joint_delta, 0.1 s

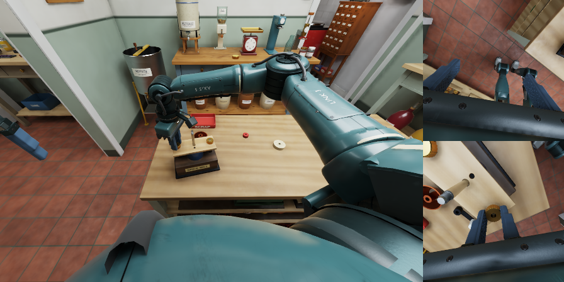R joints 95 20 -100 87 -85 81 -165, 484 -50 150, 0 0 -100, -78 62 0, 24. L joints 121 60 -104 106 -72 98 -135, 421 292 299, 0 0 -100, 0 -100 0, 110. Torso joints 403. Base. Head -23 46. Camera 104 -31 532, 64 -27 -72, -39 -92 0

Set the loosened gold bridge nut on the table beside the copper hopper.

R503498503498503504489476 B500500500 E500500
